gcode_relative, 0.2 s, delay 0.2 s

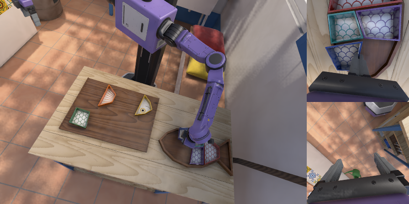R 506 -430 222, 0 0 -100, 0 100 0, 94. L 397 654 63, -13 -4 -99, 96 26 -14, 3. Base. Camera 808 563 879, -49 -20 -85, -62 76 19

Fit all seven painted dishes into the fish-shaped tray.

T2 G91 G1 X-0.2 Y0.2 Z-6.1 A0.0 B0.0 C0.0 S0.3
